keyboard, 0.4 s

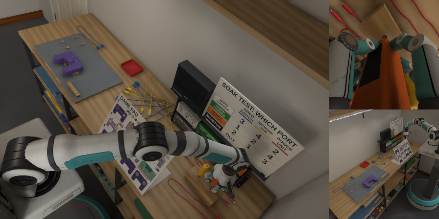R 424 1036 416, -1 100 0, -66 0 75, 40, tips 0 -28 146, 26 -9 146, 17 23 145, -14 23 146, -25 -8 146. Base. Camera 1983, 13 78 62, 99 -17 0

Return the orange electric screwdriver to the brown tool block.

> a1 f8 s1 x13 thumb 0 -29 16 index 36 -12 25 middle 21 27 22 ring -20 31 25 little -36 -14 26 B 1 0 0.0
